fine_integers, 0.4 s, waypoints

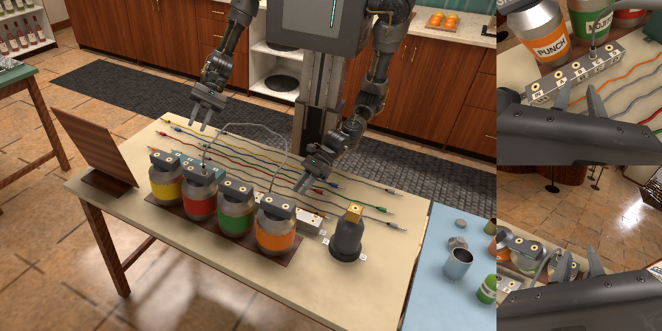R 629 -147 335, 85 12 -51, 39 -79 47, 29. L 480 154 83, 72 -29 -63, -57 -76 -31, 29. Base. Camera 1361 451 935, -67 -38 -63, -50 87 0
62885,-14674,33516,23953,8976,14261,2850,47989,15391,8291,-26003,10916,-13481,2916,0,0,0

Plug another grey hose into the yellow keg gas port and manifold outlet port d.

60408,-18397,36516,22267,10955,12104,2850,45008,20598,7291,-24979,12737,-9644,2916,-59,0,-8
